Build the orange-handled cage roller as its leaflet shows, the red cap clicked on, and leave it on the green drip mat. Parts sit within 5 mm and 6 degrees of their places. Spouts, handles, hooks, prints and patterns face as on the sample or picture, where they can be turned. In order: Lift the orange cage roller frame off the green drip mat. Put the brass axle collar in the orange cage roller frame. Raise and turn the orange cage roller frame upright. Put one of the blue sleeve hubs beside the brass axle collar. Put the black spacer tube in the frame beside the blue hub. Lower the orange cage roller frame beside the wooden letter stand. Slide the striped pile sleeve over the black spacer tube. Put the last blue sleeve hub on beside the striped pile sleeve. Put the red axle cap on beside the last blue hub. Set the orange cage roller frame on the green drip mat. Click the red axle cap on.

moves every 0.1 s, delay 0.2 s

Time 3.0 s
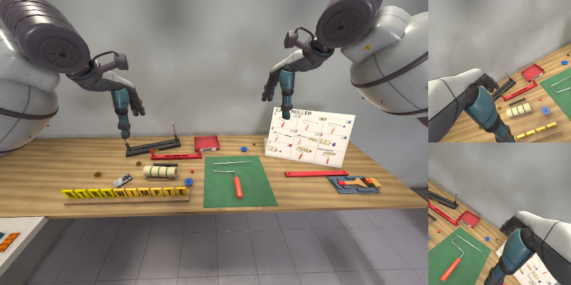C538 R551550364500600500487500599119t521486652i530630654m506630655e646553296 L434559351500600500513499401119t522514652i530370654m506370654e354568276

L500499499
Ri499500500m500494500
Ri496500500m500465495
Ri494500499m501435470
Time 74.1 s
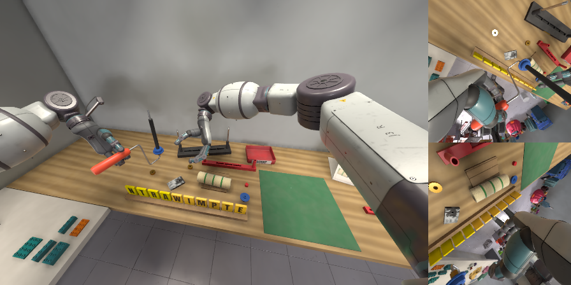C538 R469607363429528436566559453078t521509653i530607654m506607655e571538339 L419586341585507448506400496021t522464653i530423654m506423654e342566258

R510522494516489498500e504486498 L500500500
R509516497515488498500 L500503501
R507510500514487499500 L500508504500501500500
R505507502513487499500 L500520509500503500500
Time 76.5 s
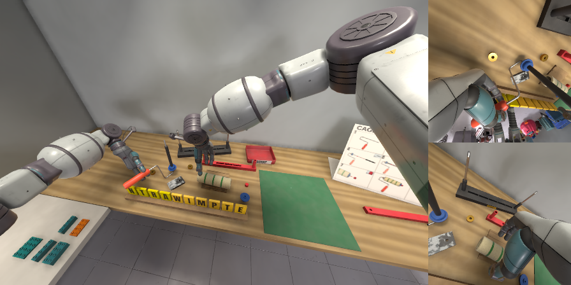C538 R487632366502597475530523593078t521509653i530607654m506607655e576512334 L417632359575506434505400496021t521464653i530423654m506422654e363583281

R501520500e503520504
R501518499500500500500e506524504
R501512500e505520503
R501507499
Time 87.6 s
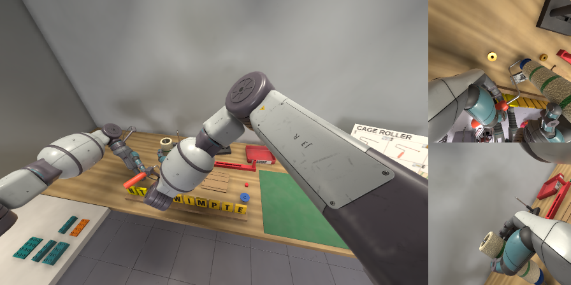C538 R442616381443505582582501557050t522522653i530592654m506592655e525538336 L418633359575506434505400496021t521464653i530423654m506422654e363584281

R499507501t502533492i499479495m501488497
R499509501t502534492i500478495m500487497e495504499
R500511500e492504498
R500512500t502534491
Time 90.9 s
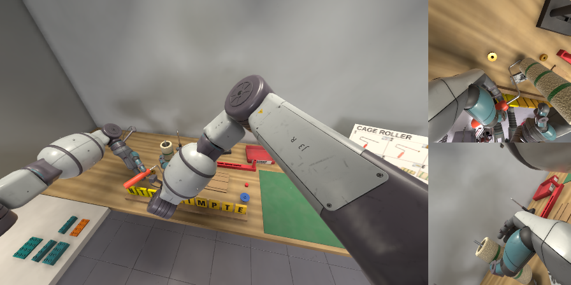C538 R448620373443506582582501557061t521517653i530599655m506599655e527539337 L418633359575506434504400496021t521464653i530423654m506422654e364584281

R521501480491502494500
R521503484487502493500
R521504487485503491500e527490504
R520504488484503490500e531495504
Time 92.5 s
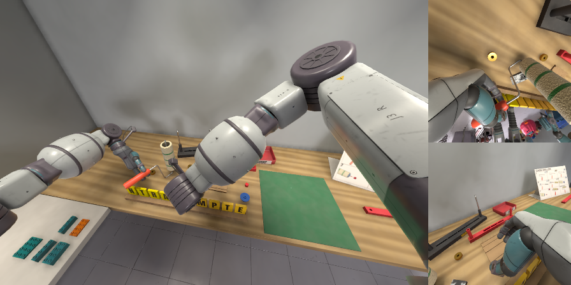C538 R492632348476585546589500546061t521517653i530599655m506599655e569522337 L418633359575506434504400496021t521464653i530423654m506422654e364583281

R546515495484501490500
R545514495484501490500
R544514496484502491500e540513491
R540516496485501492500e537518492
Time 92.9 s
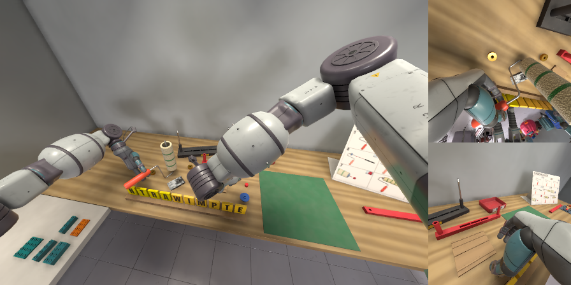C538 R512639345489596524589498545061t521517653i530599655m506599655e584521334 L418633359575506434505400496021t521464653i530423654m506422654e364584281

R535519496487501493500e526515494
R524520497492501495500e517519497
R513518499496500497500e513524498
R506517498e506521500
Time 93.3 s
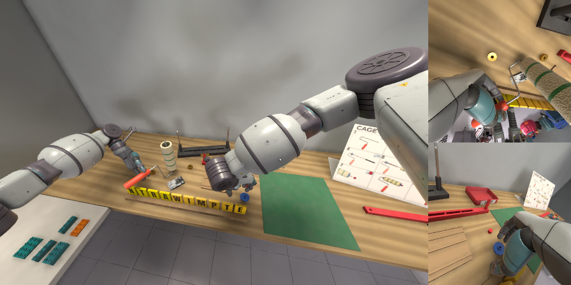C538 R529646343500600504590498544061t521517653i530599655m506599655e596529331 L418633359575506434505400496021t521464653i530423654m506422654e363584281

R502509500e501510500
R500505500
hold
hold
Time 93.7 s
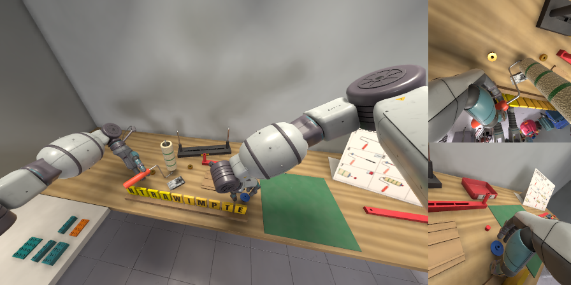C538 R532652342502600502590497544061t521517653i530599655m506599655e599535331 L418633359575506434505400496021t522464653i530423654m506422654e364583281

hold
hold
R504501500
R508503501
R509508502
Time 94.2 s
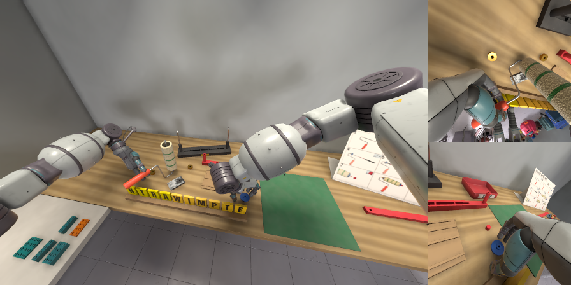C538 R532652342502600502590497544061t521517653i530599655m506599655e599535331 L418633359575506434505400496021t521464653i530423654m506422654e364584281

R508511502
R505512501
R502511500
R500509499e499509501
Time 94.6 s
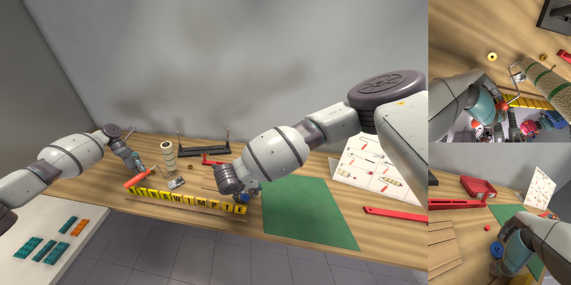C538 R535656343502600502590497544061t521517653i530599655m506599655e601537330 L418633359575506434505400496021t521464653i530423654m506422654e363584281

R500505500e503511499
R500502500e503507499
Re500504500
hold
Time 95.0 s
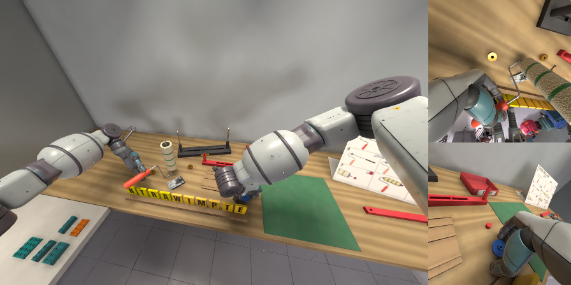C538 R536658343502600502590498544061t521517653i530599655m506599655e602540330 L418633359575506434504400496021t521464653i530423654m506422654e364584281

hold
hold
R501501500t500503500i499496500m500496499
R501500500t500505500i499495500m500494499
R501499500i500495500
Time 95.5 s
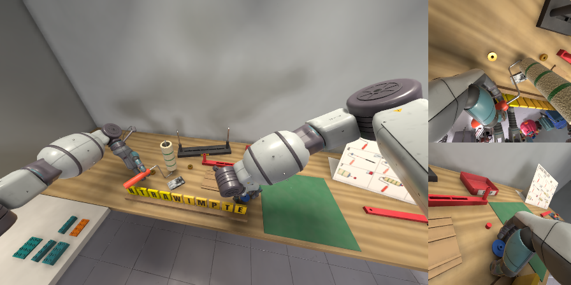C538 R535658343501600502590498544061t521517653i530599655m506599655e602540330 L418633359575506434505400496021t521464653i530423654m506422654e363584281

Rt500504500i500495500m500495500
R500499500t500504500i500495500m500496500
Ri500495500m500496500
Rt500504500i500495500m500496500
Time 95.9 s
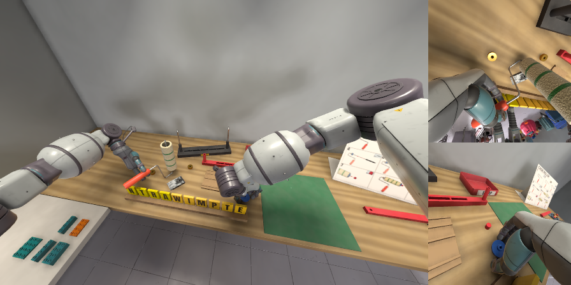C538 R536658343502600502590498544049t521522653i530592655m506592654e602540330 L418633359575506434505400496021t521464653i530423654m506422654e363583281

Rt500504500i500495500m500496500
Rt500504500i500495500m500496500
Rt500499500i500500499m500496500
Ri500501500m500496501
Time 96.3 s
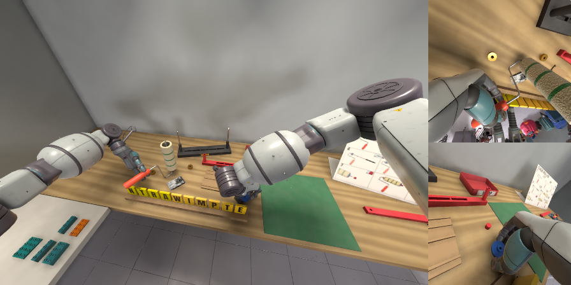C538 R536658343502600502590497544041t521525653i530587655m506587654e602540330 L418633359575506434505400496021t521464653i530423654m506422654e363583281

Rt500501500i500499500m500501500
R500497500t501507500i500496500m500501500
R500493500t501507499
R499484501i500496499m500499499
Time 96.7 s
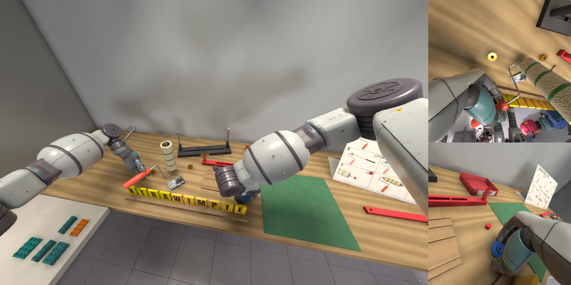C538 R536658343502600502590497544041t521524653i530587655m506585655e602540330 L418633359575506434505400496021t521464653i530423654m506422654e363584281

R497476501t500504499m500498499
R491469503500499500500
R484467506500497500500m500499500
R472468512500493500500e482478505
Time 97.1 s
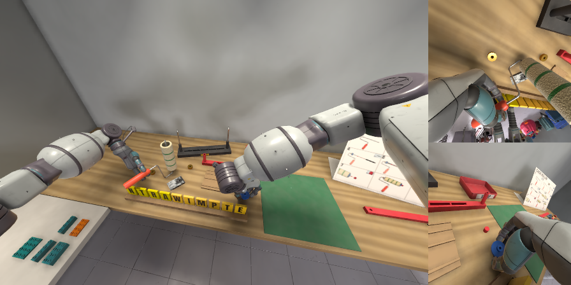C538 R535650343502600502589497545039t521526653i530587655m506585654e603534329 L418633359575506434504400496021t521464653i530423654m506422654e363584281

R462472516500491500500t500506499i500496499
R456474518500490499500
R454474519500489500500
R454474519500489500500
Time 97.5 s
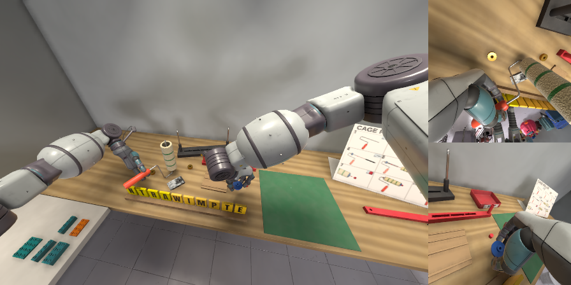C538 R522636349502600502584497554039t521526653i530587655m506585654e593526332 L418633359575506434505400496021t521464653i530423654m506422654e363584281

R455474519500489500500i500495500
R454473519500489500500e469482504
R454473519500490501500t501506499i500494499e469483503
R454473518501490501500t501507499m500498499e470484502
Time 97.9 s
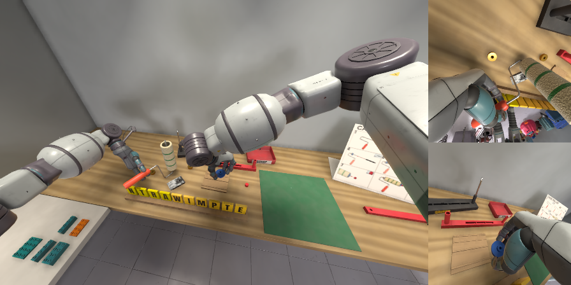C538 R501625357503600502574497567039t521526653i530587655m506585654e579519335 L418633359575506434505400496021t521464653i530423654m506422654e364583281

R456476515500490500500m500498500
R454469517501490501500
R455473514501490501500
R455473514501490500500
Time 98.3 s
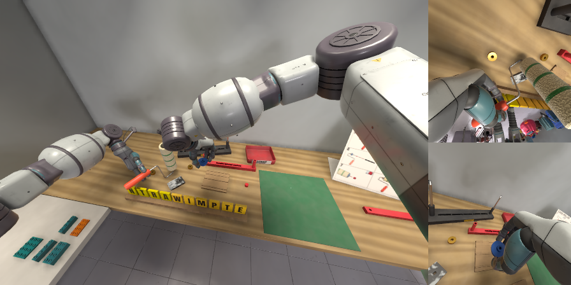C538 R481614365502600502563497577039t521526653i530586655m506585654e566514335 L418633359575506434504400496021t522464653i530423654m506422654e364584282

R455471515501491500500
R454471515501491501500
R455473514501490501500
R461479512501491500500
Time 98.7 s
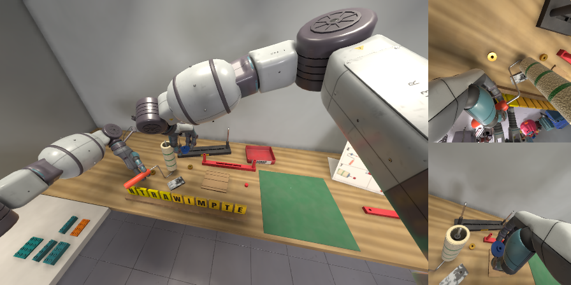C538 R461602372502600503552496586039t521526653i530586655m506584655e553509335 L418634359575506434505400496021t521464653i530423654m506422654e364584282

R469486510501493501500
R481497507500496501500
R492506503
R498509501
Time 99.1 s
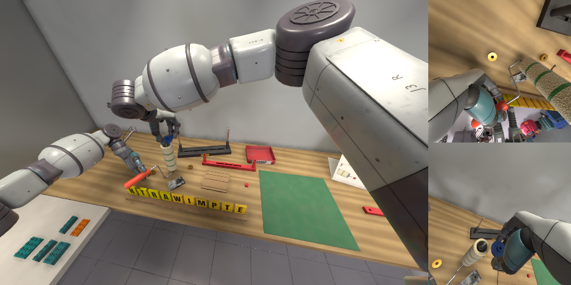C538 R445593376502600503541496591039t521526653i530586655m506584655e543508334 L418634359575506434505400496021t521464653i530423654m506422654e364584282

R500508500
hold
R500501500501499500500
hold
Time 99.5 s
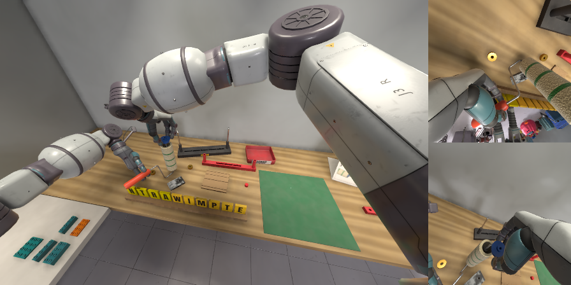C538 R444597377501600503541497591039t521526653i530586655m506584655e542510335 L418634359575506434505400496021t521464653i530423654m506422654e364584281

hold
hold
R499500503
R497500506501500501500
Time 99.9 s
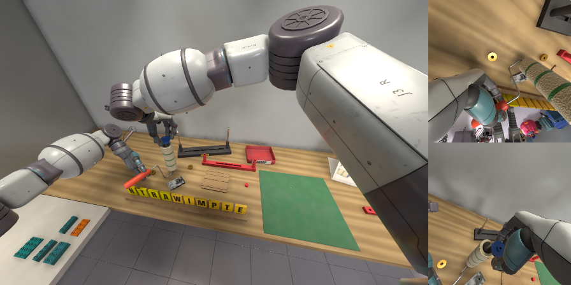C538 R444597377501600504540496592039t521526653i530586655m506584655e542510335 L418634359575506434505400496021t521464653i530423654m506422654e364584282

R495500509503500502500
R495499512503500502500
R496500509502500501500
R498503505
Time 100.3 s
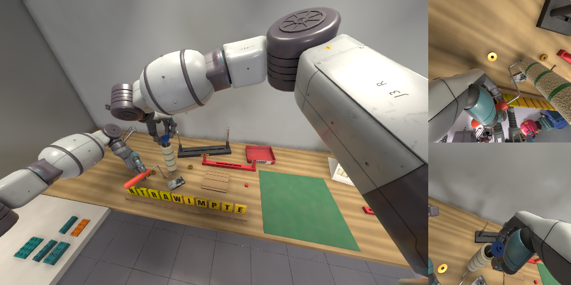C538 R442597381499600507540494592039t521526653i530586655m506584655e541511335 L418634359575506434505400496021t521464653i530423654m506422654e364584282

R499506501e497501500
R500507501e498501500
R500505500501500500500
R500504500
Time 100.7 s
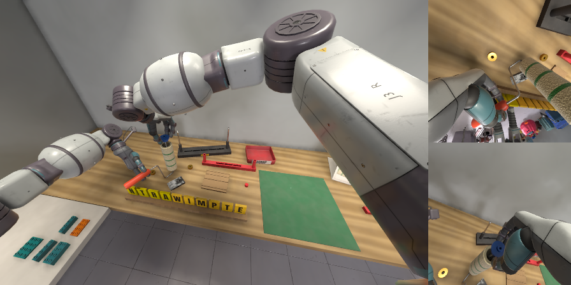C538 R441599382499600508540493591039t521526653i530586655m506584655e540512335 L418633359575506434505400496021t521464653i530423654m506422654e364584282

hold
hold
hold
Rt502507499i499495499
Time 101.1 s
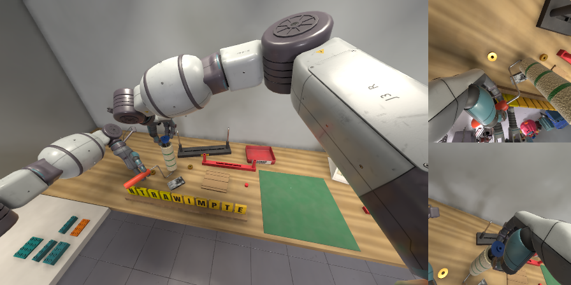C538 R441600382499600508540493591039t521526653i530586655m506584655e540512335 L418633359575506434505400496021t521464653i530423654m506422654e364584281

hold
hold
R500503500
R500507500
R500510500
